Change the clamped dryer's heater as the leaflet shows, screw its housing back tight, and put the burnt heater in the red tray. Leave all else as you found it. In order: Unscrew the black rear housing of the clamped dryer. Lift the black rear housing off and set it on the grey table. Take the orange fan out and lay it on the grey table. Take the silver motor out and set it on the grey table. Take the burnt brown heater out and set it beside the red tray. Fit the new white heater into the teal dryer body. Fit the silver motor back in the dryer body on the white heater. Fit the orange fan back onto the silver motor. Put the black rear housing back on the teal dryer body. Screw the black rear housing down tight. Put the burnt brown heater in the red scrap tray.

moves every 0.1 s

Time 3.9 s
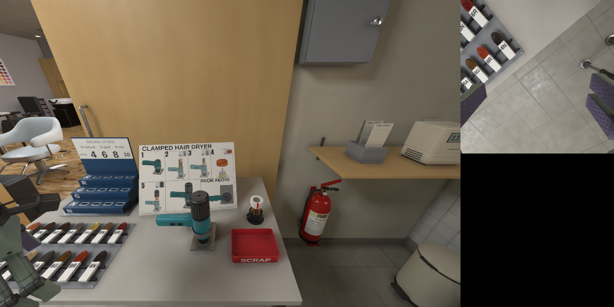C525 R412580292499599515577510437120e427554201

hold
R506498503501502501500
R516495508503506502500
R527491514505511503500
R535488519506515504500
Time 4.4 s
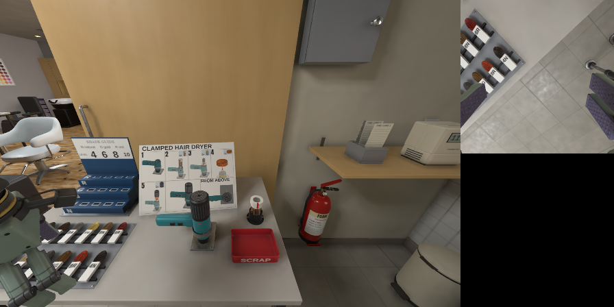C525 R420577296497598520569516430120e426554201

R540487522507517506500
R541487523507517506500
R541486522507517506500e496493514
R541486522507517506500
R541486522507516507500
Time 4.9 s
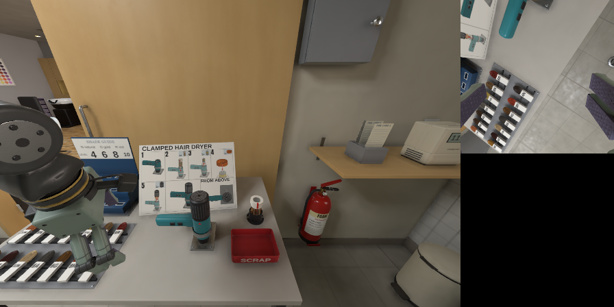C525 R441570308494594533543532416120e424552208

R540487522506516508500
R541486522506516508500e487498534
R540487521506516508500e488498537
R540487522507516508500e489498542
R541486522506515509500e491495548
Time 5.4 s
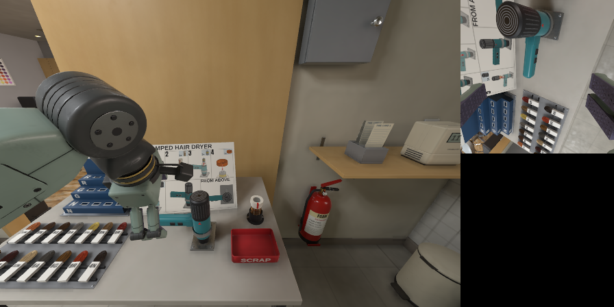C525 R463563319490589545511546412120e419548225

R540487522506515510500e492497554
R539487521506514510500e497495554
R534489518505512508500e501495547
R525491513504509506500e503495533
R515495508502506504500
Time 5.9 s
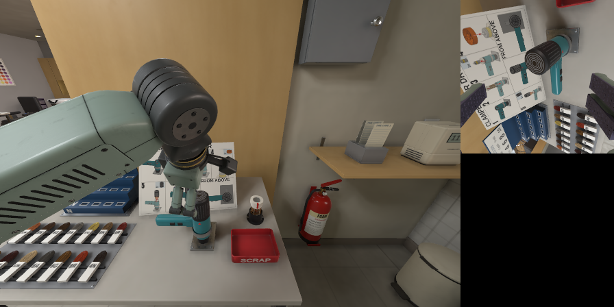C525 R479557328488583555486553417120e418545249

hold
hold
R499500500
R500500500500500500490
R499502503498501500500
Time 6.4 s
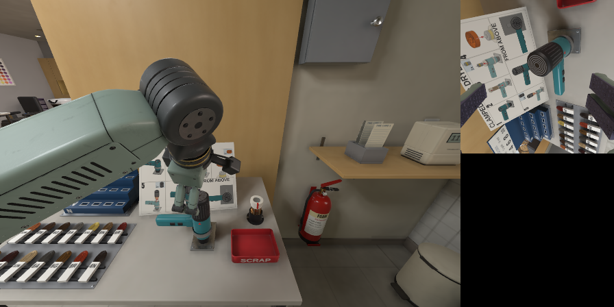C525 R480557329488583555484553417119e418545251

R498505508494504501486
R497508514489507501500
R496512518485509502491
R495514519484509502500
R496515518483510501493
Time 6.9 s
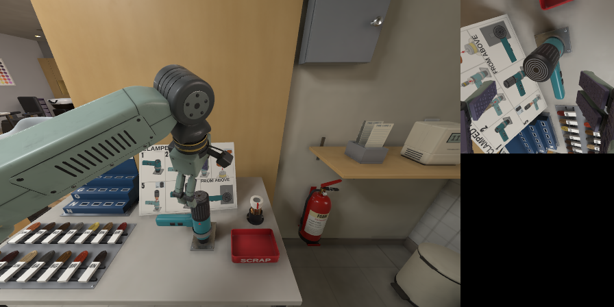C525 R478562337492593535471532410101e420544261

R497517517484511500500
R497519515484511500493
R497520512484511499500
R498522510484511498494
R498523507486511498500
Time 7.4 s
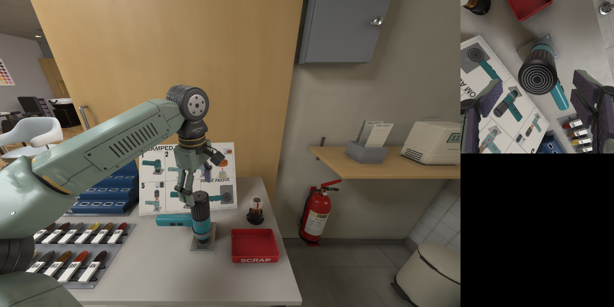C525 R477573343499600507453506412087e423547275

R499522504490510499494
R500523501495511500500
R500527500498512500494e496507498
R500526500500511500500e496502492
R500519500500509500500e496504495
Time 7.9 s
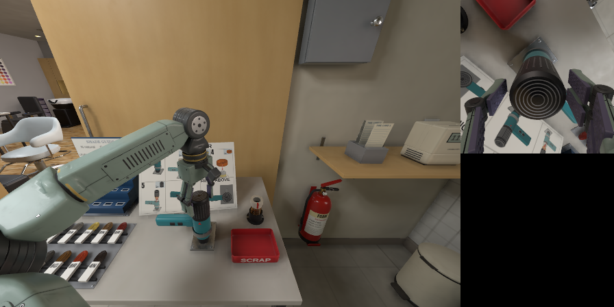C525 R476586344500600500437500423078e421552278

R500511500500506500500e497505499
hold
hold
R500500500500499500471
R500500499
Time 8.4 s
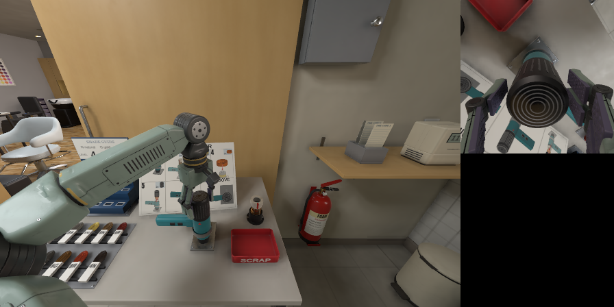C525 R476588344500600500434500425075e421553278

hold
R500500499
R500500499500499500500
R500500499500494500500
R500500499500485500500
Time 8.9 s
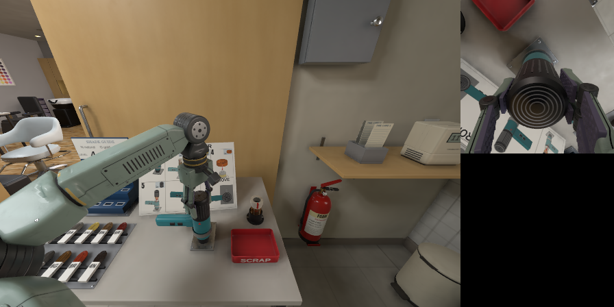C525 R477587344500600500439500421058e421553278

R500500499500468500500
R499500499500452500500
R499500499500444500500e505483490
R499500499500443500500e502492495
R499500499500444500500e500499499
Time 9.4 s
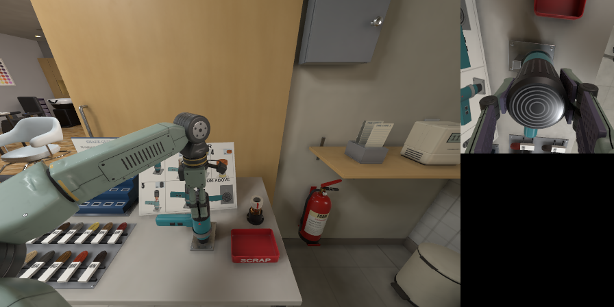C525 R477587344500600500521500402057e423546274

R499500499500444500500e499502500
R499500499500444500500e501498498
R500500499500444500500e500499498
R500500498500443500500e500498498
R500500498500443499500e500499499
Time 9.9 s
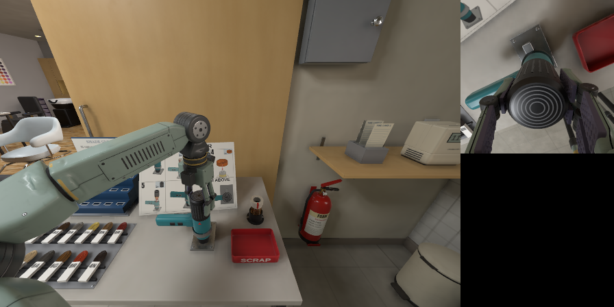C525 R477587344500600501594500466057e423546274

R500500498500444499500e499503501
R500500498499444499500e500501500
R500500498499444499500e500500500
R500500498500443499500e499500499
R500500499500444499500e499501500
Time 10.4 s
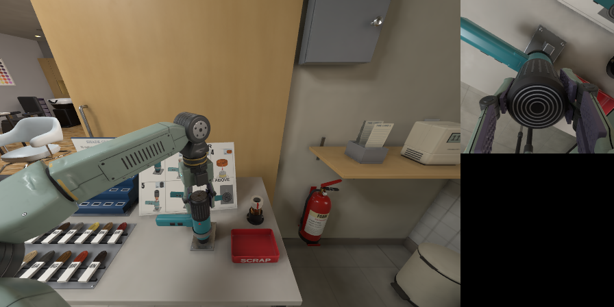C525 R476587344499600500579500561057e423546274

R501500499500443499500e499502500
R501500499500443499500e499503500
R501500499500442499500e500499498
R501500499500443499500e499501499
R501500499500445499500e501495496
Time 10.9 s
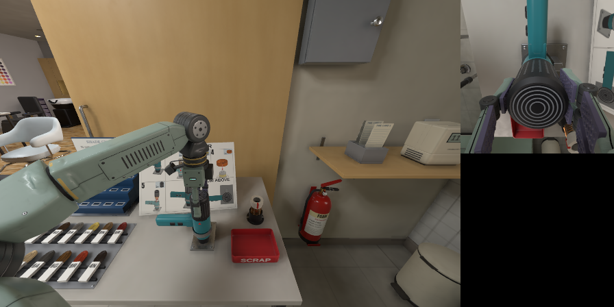C525 R476587344500600500491500600057e423545274

R501500499500455499500
R501500499500466500500
R501500500500482500500
R501500500500493500500
hold
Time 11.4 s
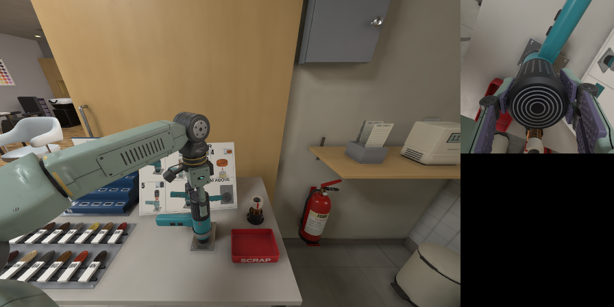C525 R476587344500600500452500588057e425540271

hold
R501500500500500500511
hold
hold
hold
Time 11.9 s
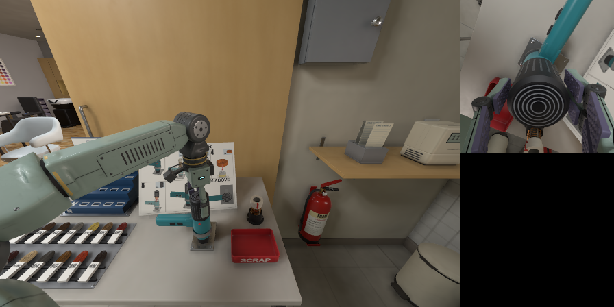C525 R477587344500600500451500587068e425540271

R499500500500502500500
R499500500500512500500
R500500500500524500500e494514507
R500500500500538500500
R500500500500549500500
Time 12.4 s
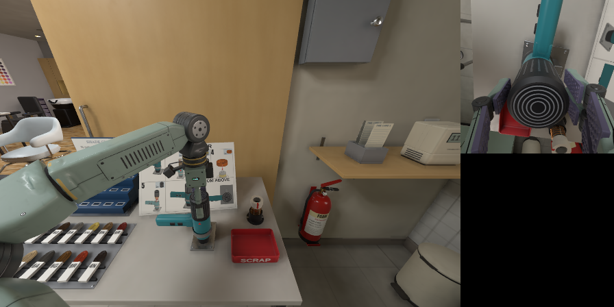C525 R476587344500600500491500600068e423545273

R500500500500555500500
R500501500500555500500
R500501500500555500500e497514508
R500500500500556501500e499507504
R501499500501555501500e500500500
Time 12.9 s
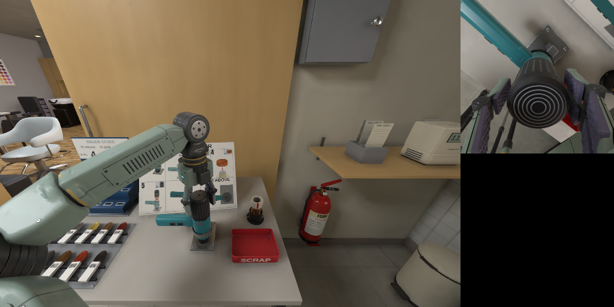C525 R476587343500600500579500561068e421554278

R501500500500556500500e500498499
R500500500500555500500e500501501
R499500500500555500500e500499499
R500500500500556500500e500500500
R500500500500557500500e500499499
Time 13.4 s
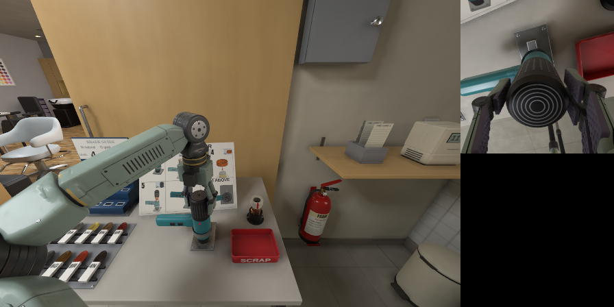C525 R477587343500600500594500466068e421554278

R500500500500556500500e500499499
R499500500500555500500e500501500
R500500500500556500500e500499499
R501500500500556500500e500500500
R500500500500557500500e500499500
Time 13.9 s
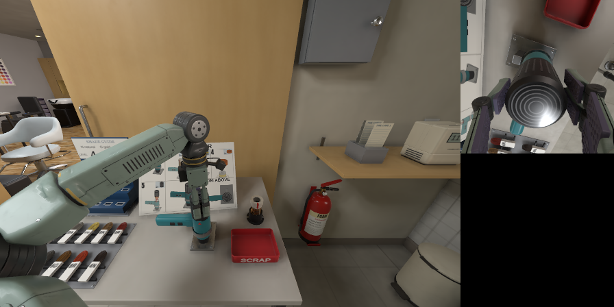C525 R477587343500600500522500402068e421554278

R500500500500556500500e500499499
R500500500501556500500e500501500
R500500500501555500500e500499499
R500500500500555500500e500500501
R500500500500555501500e500499500
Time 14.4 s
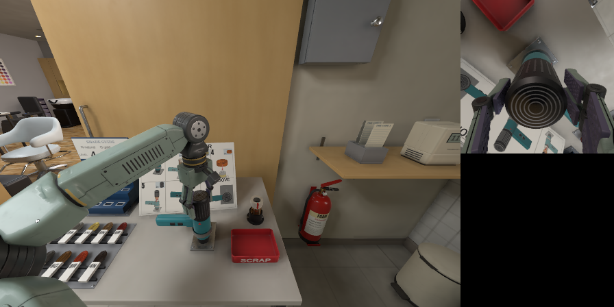C525 R476587343500600500429500429068e421554278

R500500500500556500500e500504503
R500500500500556500500e500503502
R500500500500556500500e500500500
R500500500500554501500e500500500
R500500500500544501500
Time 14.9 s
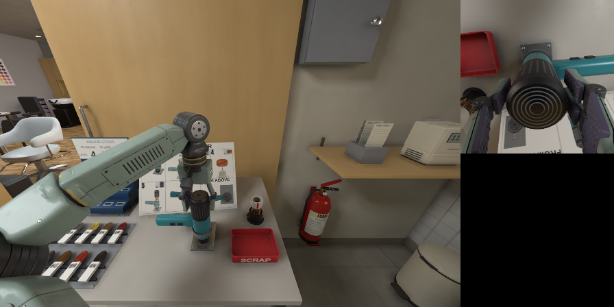C525 R476587343500600500402500519068e421555279

R500500500500533500500
R500500500500517500500
R500500500500507500500
hold
hold
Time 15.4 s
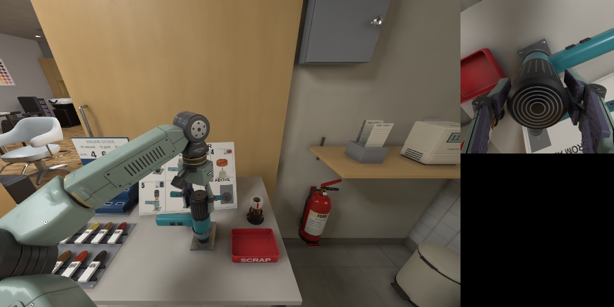C525 R476587343500600500409500541068e420558281

R500500500500499500481
R500500500
hold
hold
hold
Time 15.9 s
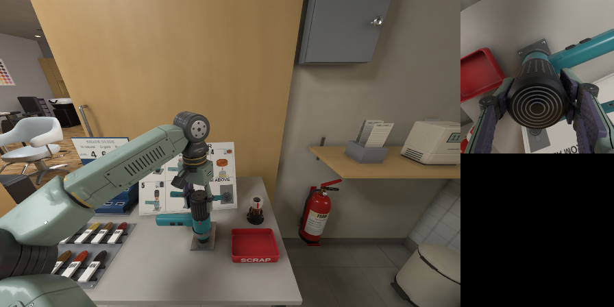C525 R476587344500600500408500540058e420558281

hold
hold
hold
R500500500500499500500
R500500500500489500500
R500500500500477500500e501487492
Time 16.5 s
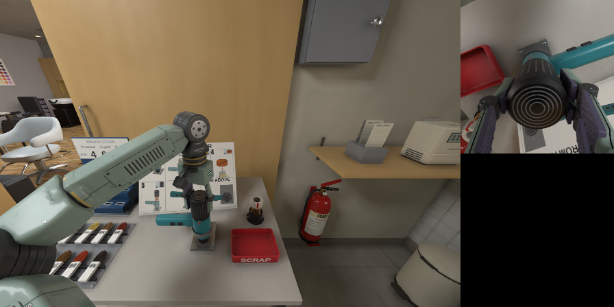C525 R476587344500600500405500531058e420557280

R500500500500462500500
R500500500500451500500
R500500501500446500500e506475485
R499500501500445500500
R499500500500445500500e503490493
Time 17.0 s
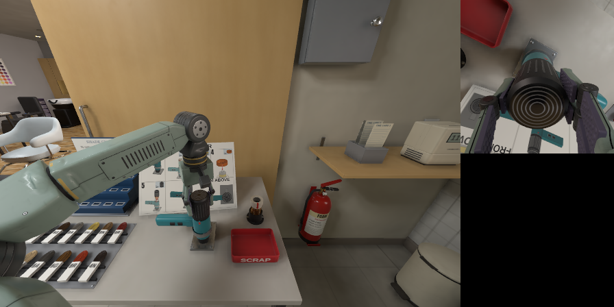C525 R476587344500600500416500446058e423546274

R499500500500445500500e498504501
R499500500500444500500e498503501
R499500500500444500500e499500499
R499500500500445500500e499501499
R499500500501445500500e500499498
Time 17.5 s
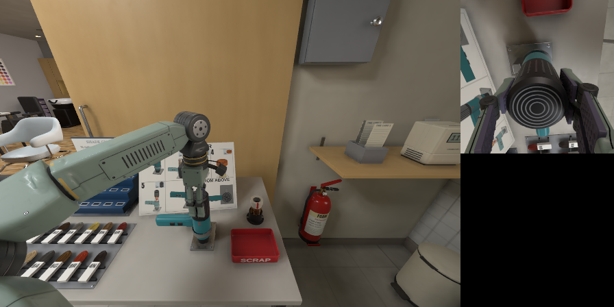C525 R477587344500600500501500400058e423546274

R499500500501444500500e499501499
R499500500501445500500e498504500
R499500500500445500500e499501498
R499500499500444500500e499501499
R499500499500444500500e499499498
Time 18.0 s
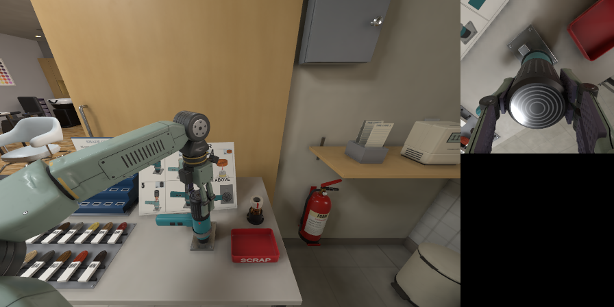C525 R476586344500600500585500447058e423546274

R499500499500444500500e499500499
R499500499500444500500e499501499
R499500499500445500500e499502500
R499500499500445500500e499502500
R500500499500444500500e499502500
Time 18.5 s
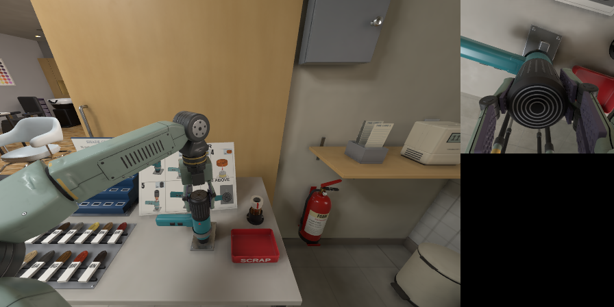C525 R476586344500600500590500543058e423546274

R500500499500443500500e501498498
R500500499500445500500e500500500
R500500499500445500500e498504502
R500500499500446499500e499501500
R500500499500445499500e500501500
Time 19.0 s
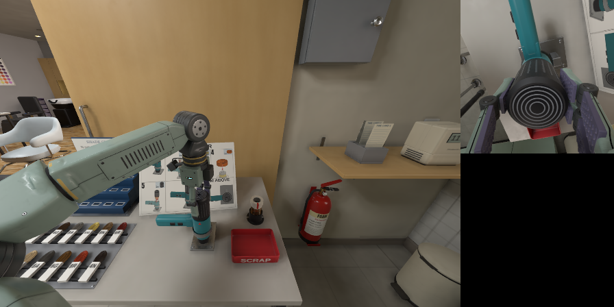C525 R476586344500600500514500599058e423546274

R500500500500446500500e502495497
R500500500500455500500
R500500500500467500500
R500500500500482500500
R500500500500493500500
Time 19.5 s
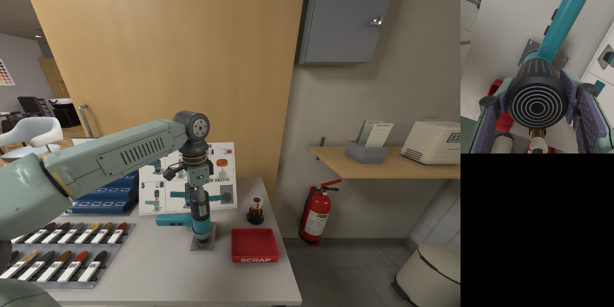C525 R476586344500600500455500589058e425541271

hold
hold
R500500500500501500511
hold
hold
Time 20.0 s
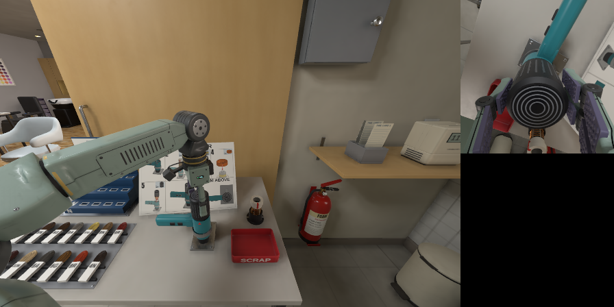C525 R476586344500600500455500589067e425541271

hold
R500500500500501500500
R500500500500510500500
R500500500500521500500
R500500500500534500500e493519510
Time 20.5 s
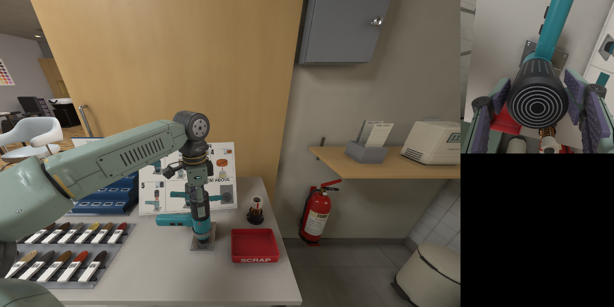C525 R476586344500600500474500597069e424543272

R500500500500545500500
R500500500500550500500
R500500500500550500500
R501500500500550500500e497514509
R500501501500550501500e499507505
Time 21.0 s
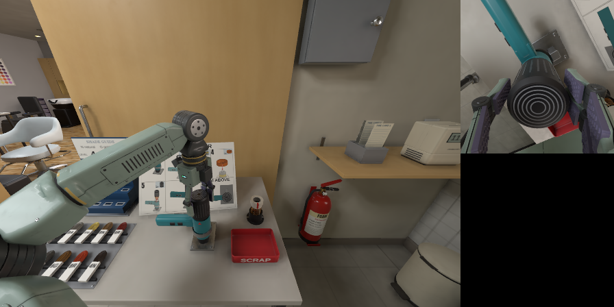C525 R476586344500600500559500581069e421554278

R500500500500551501500e500498499
R500500500500551500500e500501501
R500500500500550500500e500499499
R500501500500551500500e499504502
R500500500500550500500e500499499
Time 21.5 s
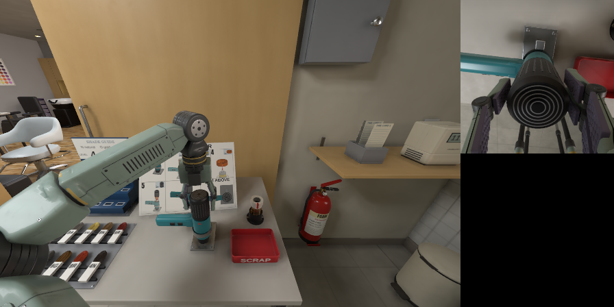C525 R476586344500600500600500503069e421554279

R500500500500550500500e500500500
R500500500500549500500e500498498
R500500500500549500500e499503501
R500500500500541500500e500499499
R500500500500530500500e501496498
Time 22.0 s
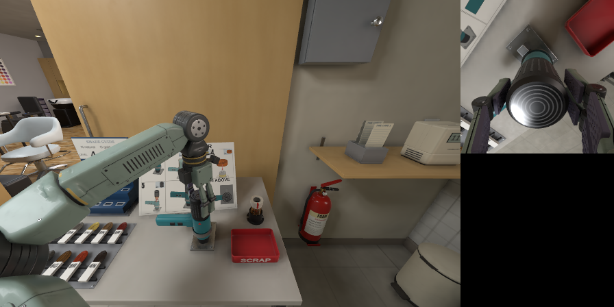C525 R476586344500600500571500429069e421554279

R500500500500516500500
hold
R500500500
hold
R500499500500500500481
hold
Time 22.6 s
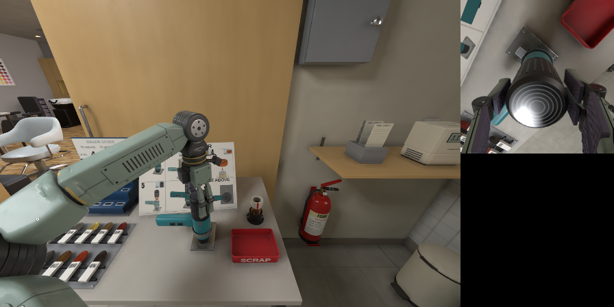C525 R476586344500600500564500423067e421553278

R500500500
hold
hold
hold
R500501500500498500500
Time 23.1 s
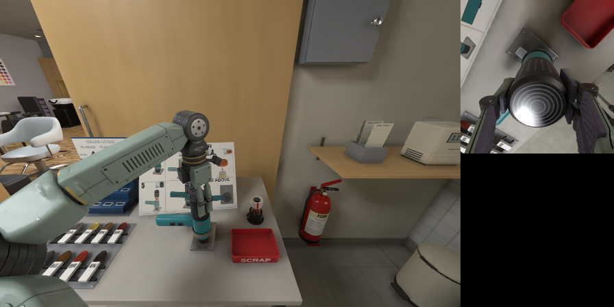C525 R476586344500600500564500423057e421553278

R500500500500488500490
R500500500500476500500
R500500500500461500500
R500500500500450500500
R500500500500443500500e504486492
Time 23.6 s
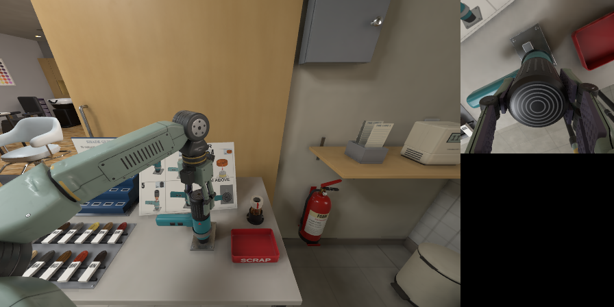C525 R476586344500600500594500465057e423547274

R500499500500441500500e501498499
R500499500500442500500e500499499
R500499500500442500500e500499500
R500499500500442500500e500501501
R500499500500443500500e501498499
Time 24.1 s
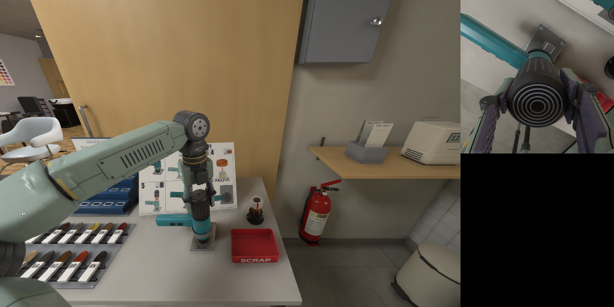C525 R476586344500600500578500563057e423546274

R500498500500442500500e501499500
R499498500500442500500e499502501
R499498500500443500500e501498499
R499498500500444500500e504488494
R499498500500454500500e502493496
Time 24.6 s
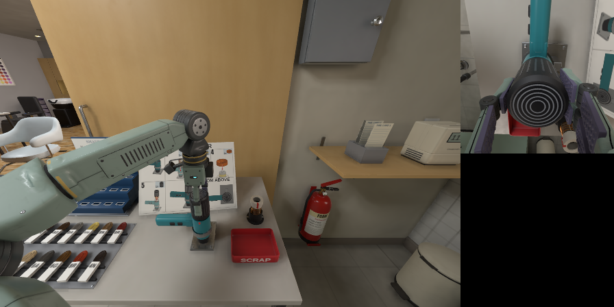C525 R476586344500600500485500599057e424544273

R499498500500467500500e500499499
R499499500500481500500
hold
hold
R500500500500500500500
hold
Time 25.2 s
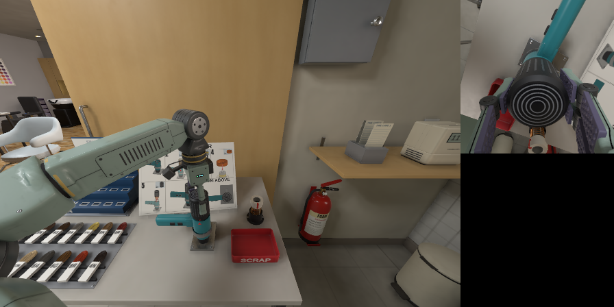C525 R476585344500600500456500590057e424543272

hold
R500487500
R500473500
R500459499500501500500
R498454498500502501500
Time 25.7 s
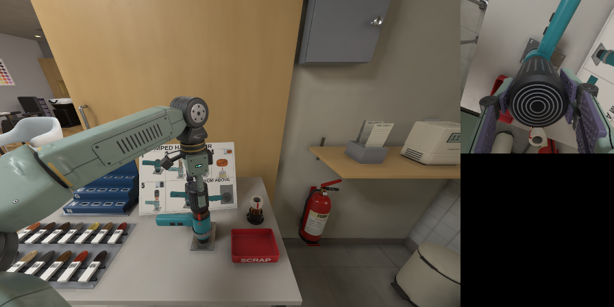C525 R476575344500600500456500590057e426539272

R493461494500504501500e506490498
R485475488500506500500
R474496481500508500500
R467512475499510500500
R465525473499511500500
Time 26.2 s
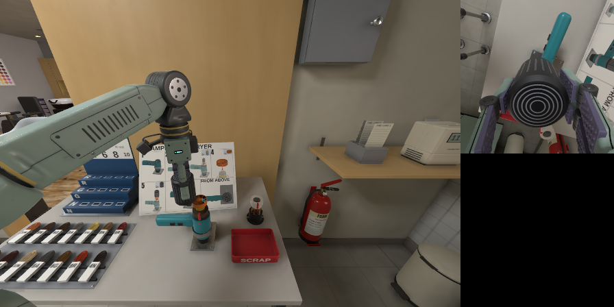C525 R467566336500600501467499594057e423541265

R467532475499511500500
R470538477500511500500e481528467
R472541479500511500500e486522464
R474544480500511501500e491516461
R477545482500511500500e494515465
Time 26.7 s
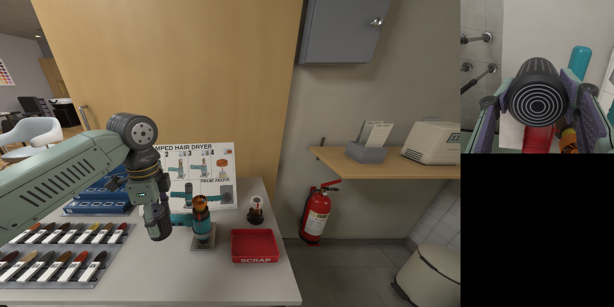C525 R451586324500600501487500599057e414554247

R480547485500511500500
R484546488500510500500e495519476
R489543491500509501500e499510480
R492539493500508501500e499510485
R495532496500507500500
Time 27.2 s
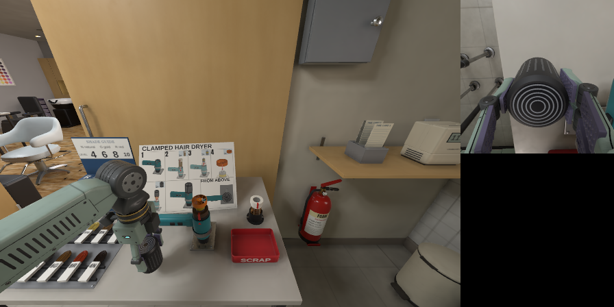C525 R444609318500600500504500600057e412562235

R497526498500506500500
R499519499
R500513499500501500500
R500506500
hold
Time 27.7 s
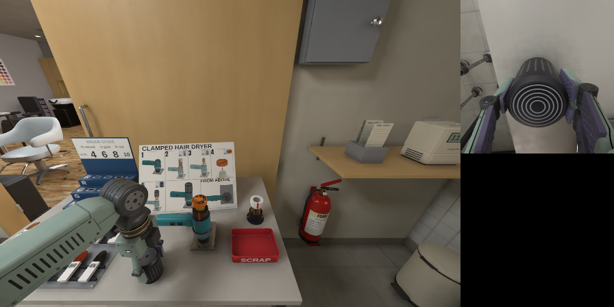C525 R443618317500600500510500600057e411567233

hold
R500501500500500500510
R500501500500500500509
hold
hold
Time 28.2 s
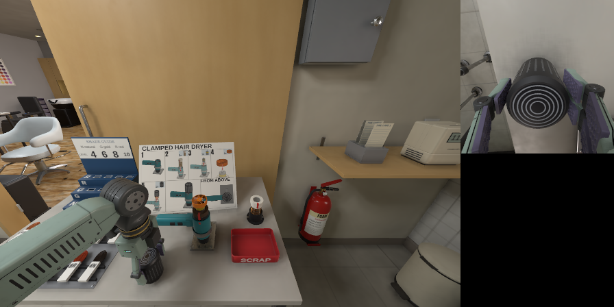C525 R443619317500600500510500600066e411567233

R500493500500500500508
R500480500
R501466500500501500500
R501456501
R502449502500501500487
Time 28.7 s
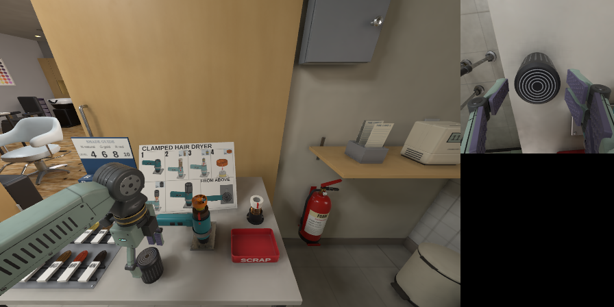C525 R443606318500600500511500599075e412561234

R504448503
R506448504e507477511
R508447506e507478517
R511450509500501500500e506483525
R516452512e504490534
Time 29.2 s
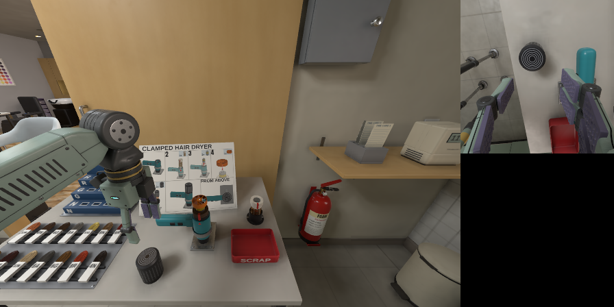C525 R446579320500600501512499599062e416549241

R522457517e504493543
R529466522499501500500e510486544
R535480527e514482540
R540496531e516484538
R539511531e513492535
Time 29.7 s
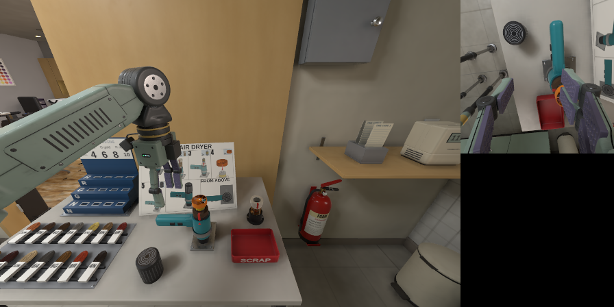C525 R462564332500600500513500599062e421542262

R537523529500501500500
R531529524
R523530518
R514527511501500499493
R506522506
